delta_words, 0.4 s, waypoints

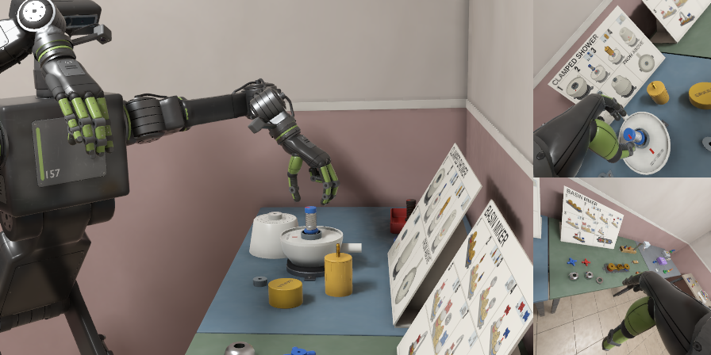R -298 210 1266, 0 100 0, 63 0 -78, 96, tips 15 -12 123, 21 106 124, 4 106 125, -13 107 122, -28 104 102. L 82 417 1673, -1 100 0, -90 -1 43, 49, tips 15 -15 124, 23 -79 125, 6 -79 125, -10 -41 64, -22 -39 59. Base. Camera 586, -1 22 98, 100 4 0

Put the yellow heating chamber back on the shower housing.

R down 1 near 2 tipaway 0 L right 28 down 11 near 90 ccw 26 open 18t500510500i500491500m500491500r500501501l500500500 B500500500
